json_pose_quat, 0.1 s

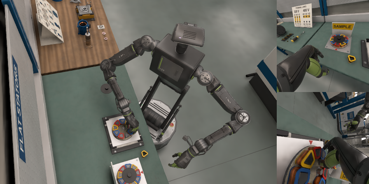R 466 -3 58, 49 12 -86, -24 97 1, 19, tips 15 23 124, 15 71 126, 6 44 63, -10 43 56, -22 42 51. L 496 330 143, 5 -42 -90, -99 -10 0, 29, tips 15 -16 125, 15 -77 125, 6 -43 74, -10 -40 66, -21 -39 60. Base. Camera 1048 243 1551, -50 -22 -84, -57 81 12
{"right": {"position": [0.466, -0.003, 0.058], "rotation": [0.258, -0.114, 0.959, 0.034], "gripper": 0.019, "thumb": [0.015, 0.023, 0.124], "index": [0.015, 0.071, 0.126], "middle": [0.006, 0.044, 0.063], "ring": [-0.010, 0.043, 0.056], "little": [-0.022, 0.042, 0.051]}, "left": {"position": [0.496, 0.330, 0.143], "rotation": [0.145, 0.724, -0.655, 0.163], "gripper": 0.029, "thumb": [0.015, -0.016, 0.125], "index": [0.015, -0.077, 0.125], "middle": [0.006, -0.043, 0.074], "ring": [-0.010, -0.040, 0.066], "little": [-0.021, -0.039, 0.060]}, "base": [0.000, 0.000, 0.000]}

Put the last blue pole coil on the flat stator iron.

{"right": {"position": [0.467, -0.003, 0.058], "rotation": [0.257, -0.114, 0.959, 0.034], "gripper": 0.005, "thumb": [0.015, 0.022, 0.124], "index": [0.015, 0.070, 0.126], "ring": [-0.010, 0.044, 0.055], "little": [-0.021, 0.041, 0.051]}}
